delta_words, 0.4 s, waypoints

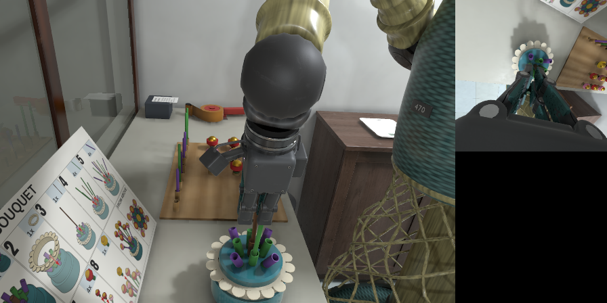R 61 299 394, -1 96 27, -4 -27 96, 7. Base. Camera 1324, 3 45 89, 100 -6 0

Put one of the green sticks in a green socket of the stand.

R down 15 away 4 tipleft 1 close 7 B500500500
